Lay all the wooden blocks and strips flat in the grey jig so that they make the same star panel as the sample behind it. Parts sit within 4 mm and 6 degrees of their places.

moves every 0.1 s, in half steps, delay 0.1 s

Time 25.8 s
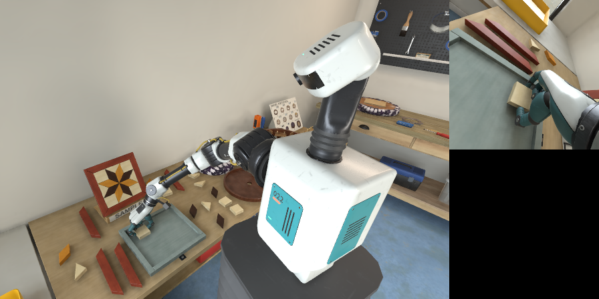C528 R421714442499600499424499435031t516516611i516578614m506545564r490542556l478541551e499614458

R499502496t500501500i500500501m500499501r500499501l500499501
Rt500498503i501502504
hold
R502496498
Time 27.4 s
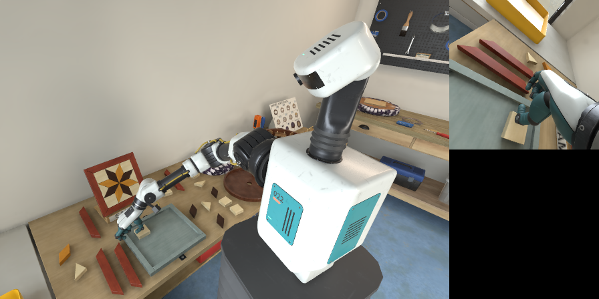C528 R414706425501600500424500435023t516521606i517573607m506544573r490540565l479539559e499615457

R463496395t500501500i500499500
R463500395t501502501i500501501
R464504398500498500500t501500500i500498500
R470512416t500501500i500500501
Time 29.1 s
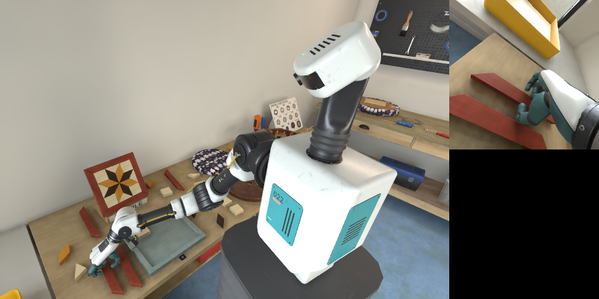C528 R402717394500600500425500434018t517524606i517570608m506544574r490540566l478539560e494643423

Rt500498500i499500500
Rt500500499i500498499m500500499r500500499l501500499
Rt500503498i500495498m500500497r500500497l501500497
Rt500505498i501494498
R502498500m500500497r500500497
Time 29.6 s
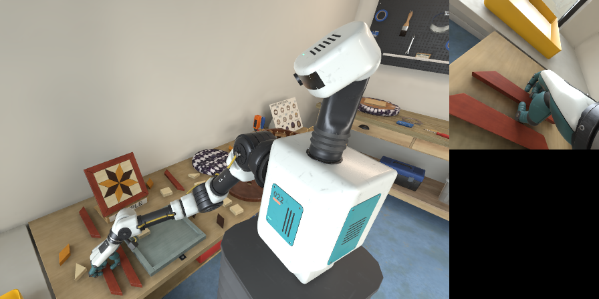C528 R402717394500600500425500434015t517526606i517567607m506544573r490540565l479539559e494643423

R502486500t500506498i501494498m500500497r500500497l501500497
R502466498m500500497
R506448501500504500500m500500497r500500497
R513440506500510500500m500500497r500500497l500500498
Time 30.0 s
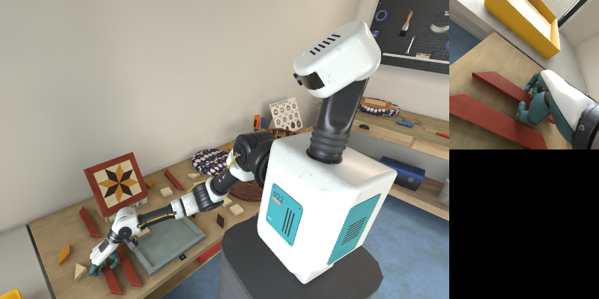C528 R402715394500600500425500434014t517526606i517567608m506544569r490540561l479539555e494643424

R528448512500518500500
R541460518500526500500i501493497m500500497r500501497l500501498
R552478522500534500500
R554488524500538500500
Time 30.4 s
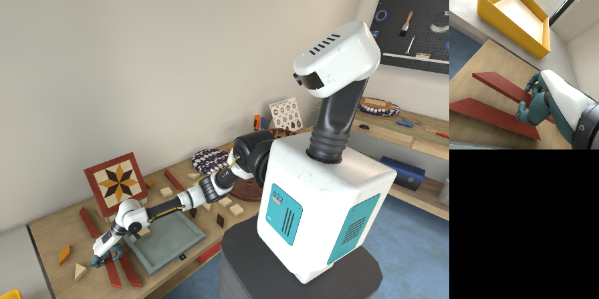C528 R406706397500600500418500443014t517527606i517567608m507544566r490540558l479539553e500640434

R556496523500540500500m500501498r499501499l500501499
R556498523500540500500
R556498523500540498500
R556498523500540498500r500502499l500501499
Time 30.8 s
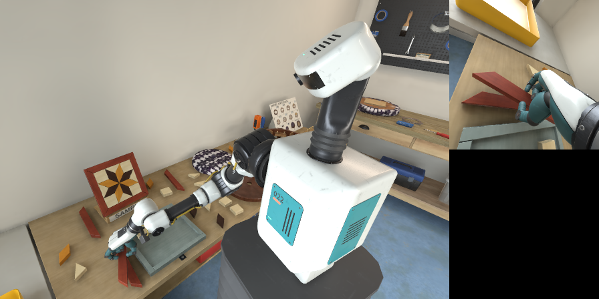C528 R417705402500600500406500467014t517527606i517567608m507545563r490541557l479541552e512638441

R557498525500542500500
R557500525500542500500
R555498526500540500500
R556498523500540500500
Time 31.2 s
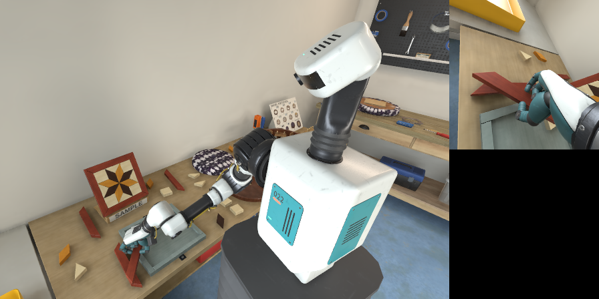C528 R429705407500600500400500494014t517527606i517567608m507545563r490543556l478542551e522636445

R556498523500540500500
R557498525500540500500
R555498526500540500500
R555498526500540498500
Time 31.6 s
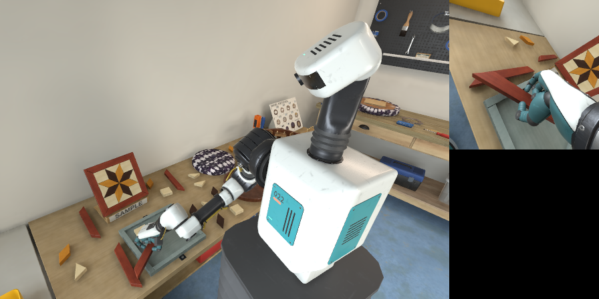C528 R440704412499600500402499521014t517527606i517567608m507545563r490543556l478542551e531634446

R554498524502540498500
R557498525502540498500
R554500524502540500500
R555502526500540500500
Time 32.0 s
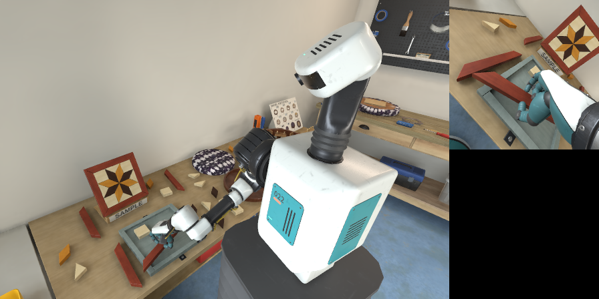C528 R451704418500600500412500547014t517527606i517567608m507545563r490543556l478542551e539633446

R548508521500536500500
R539514518500528498500
R526514510502518498500
R513508504
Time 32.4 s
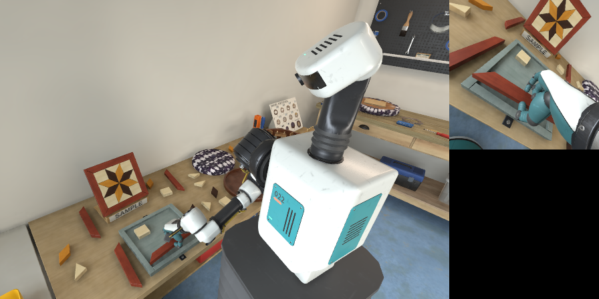C528 R461706422499600499426500567014t517527606i517567608m507545563r490543556l478542551e546633444

R502500498500502500500
hold
R499496496500500500500
hold
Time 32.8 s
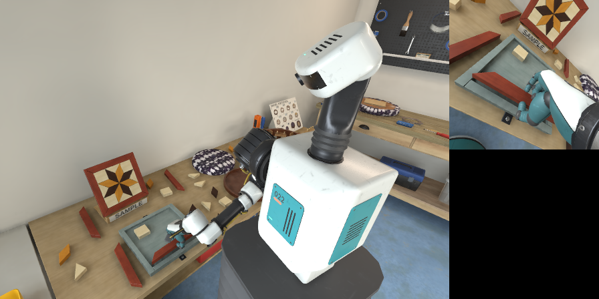C528 R462707423500600500428500570014t517527606i517567608m507545563r490543556l478542551e547634443

hold
hold
R498498498
R498504500498500502500
R500518502493498509500
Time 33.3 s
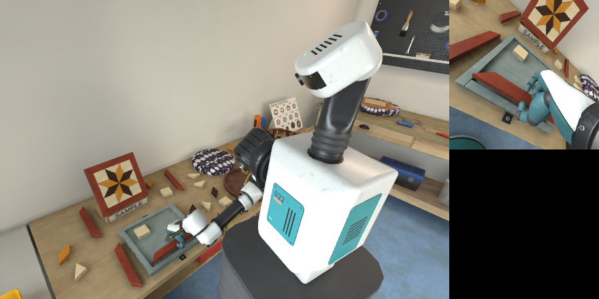C528 R462707423500600500428500570014t517527606i517567608m507545563r490543556l478542551e547634443

R503526504491498509500
R502526502495500507500
R499518496
R501510494
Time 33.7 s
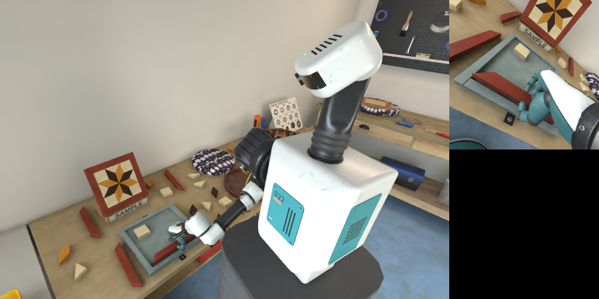C528 R462712424495600496428499569014t517527606i517567608m507545563r490543556l478542551e549633443

R501506494t500503499i500496499
R501502496t499500500i500499500
Rt500498500i500502500
hold
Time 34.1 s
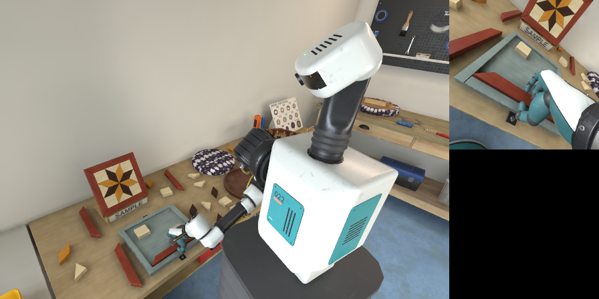C528 R462714423495600496428499569015t517527606i517567608m507545563r490543556l478542551e550635440

R500500498t500498500
hold
hold
Rm500499503r500499502l500499501
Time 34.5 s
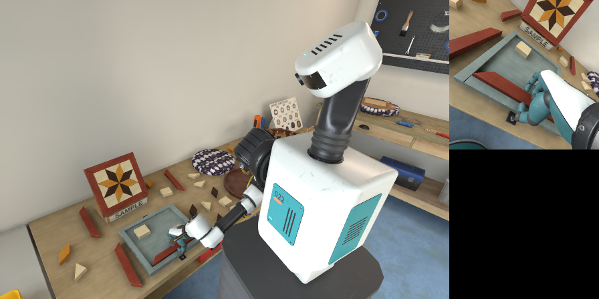C528 R463714423495600496428499569018t517524606i517569608m507545563r490543556l478542551e550635440

Rm500499507r500500504l501497503
Rm500498507r500499504l501498505
R498498498m500499507r500498506
Rm500500505r500498505l500500502
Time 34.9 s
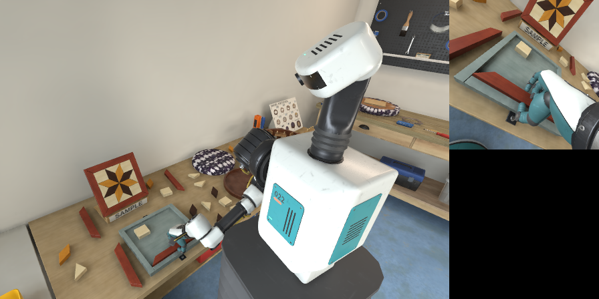C528 R463714423495600496428499569017t517524606i517569608m507543570r490542560l479539554e550635440

Rr500499504l500500503
Rl500500503
Rr500500502
R500494498m500500501l500500502
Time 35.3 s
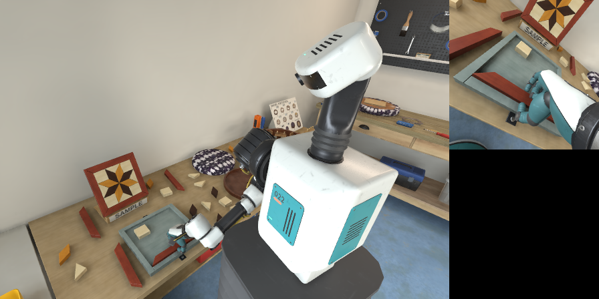C528 R462714423495600496428499569017t517524606i517569608m507543574r490540565l478539558e550635440

R500476498
R500458498t499495500i499506500
R497454496505500495500
R497462496508500489500
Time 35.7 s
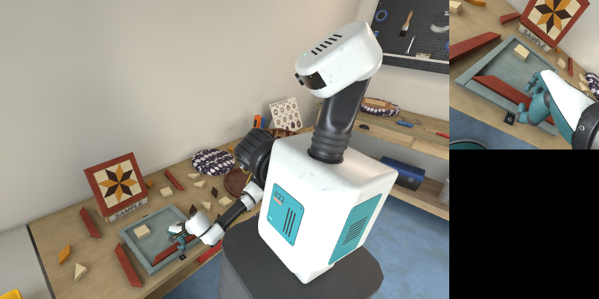C528 R462709423495600496428499569021t516522606i517572608m506543574r490540566l478539559e549633443

R497478494
R499490496503500495500
hold
hold
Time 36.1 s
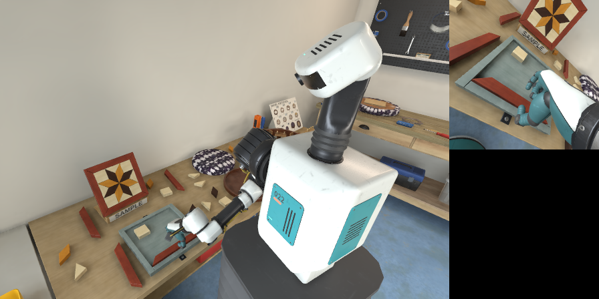C528 R462706423500600500428500569025t516519606i516575608m506543574r490540566l478539559e547633444

B499500500
B497499501
B494497502
B490495502
B486494503
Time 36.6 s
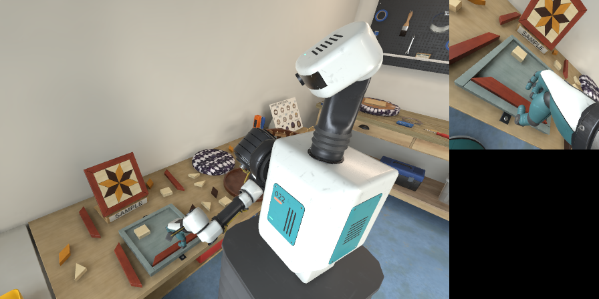C528 R463706424500600500428500569025t516519606i516575608m506543574r490540566l478539559e548633445

B483493504
B480492505
B477490505
B473489505
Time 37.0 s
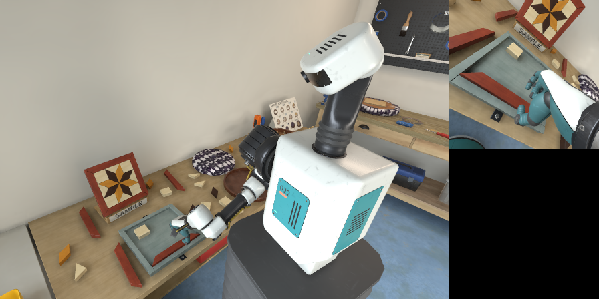C528 R466706429500600500427500569025t516519606i516575608m506543574r490540566l478539559e551633451

B470487506
B467486507
B464485508
B462484508
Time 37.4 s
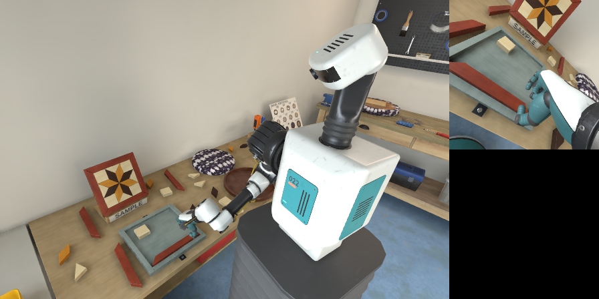C528 R473706438500600500426500567025t516519606i516575608m506543574r490540566l478539559e557633462

B460483509
B458482510
B454481510
B453480510
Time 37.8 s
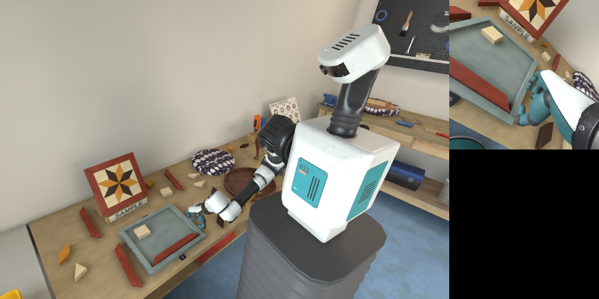C528 R481706450500600500424500565025t516519606i516575608m506543574r490540566l478539559e565633476

B452479510
B450478511
B448478511
B447478512
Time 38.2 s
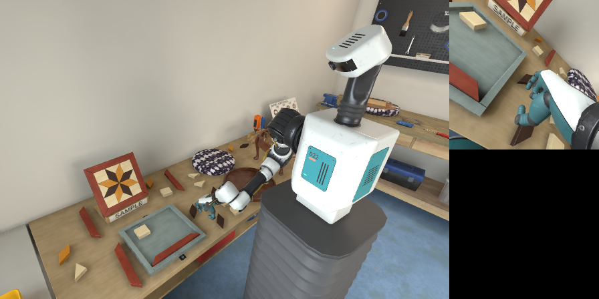C528 R491706466500600500422500563025t516519606i516575608m506543574r490540566l478539559e574633494

B448477512
B447477512
B446477512
B445477512
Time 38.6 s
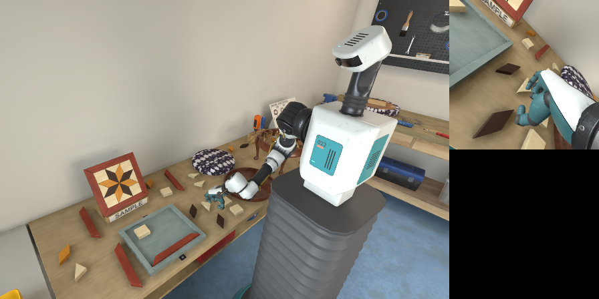C528 R501706483500600500420500560025t516519606i516575608m506543574r490540566l478539559e583633514

B446477512
B445476512
B446477511
B448478511
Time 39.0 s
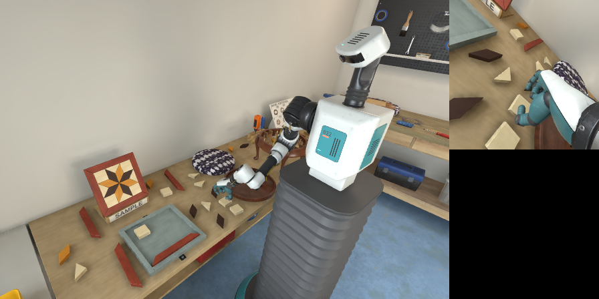C528 R511706501500600500418500558025t516519606i516575608m506543574r490540566l478539559e592633534

B449478511
B450478511
B451479511
B453480511
